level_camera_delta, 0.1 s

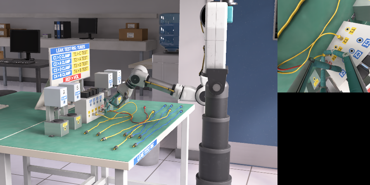R -173 523 2246, -61 75 25, -70 -66 28, 36, tips 0 53 154, 10 0 197, -10 3 198. Base. Camera 562, 0 18 98, 100 0 0

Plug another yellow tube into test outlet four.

R497499502500500500485t500500500i493501498m508500498
